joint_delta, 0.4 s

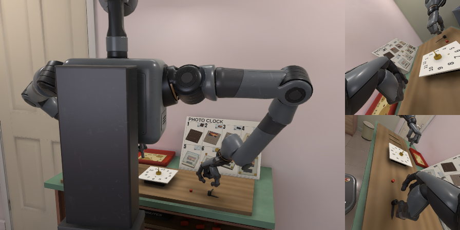R joints -30 95 -32 122 -33 2 83, 303 -293 884, 0 0 -100, 71 71 0, 14, tips 17 25 108, 26 68 109, 6 44 74, -13 40 67. L joints 55 59 -98 99 28 15 33, 517 41 914, 13 -40 -91, -28 86 -42, 0, tips 23 -44 81, 24 -48 124, 6 -44 75, -13 -40 66. Torso joints 774. Base. Camera -789 -277 1406, 97 12 -21, 13 -99 1

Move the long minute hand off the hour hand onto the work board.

R481496518497502504493501t500499499i500500500m500500500r500500500 L497501503501500499497500t500500500i500501500m500500500r500500500 B500500500
